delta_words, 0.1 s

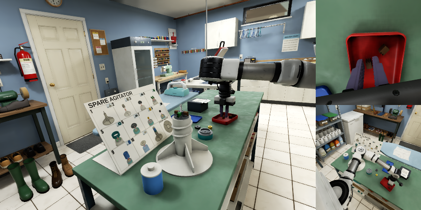R 380 376 914, -1 100 0, 77 1 -64, 18. Base. Camera 403, -3 29 96, 100 9 0

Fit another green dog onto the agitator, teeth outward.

R left 2 up 22 away 1 tipaway 0 B500500500
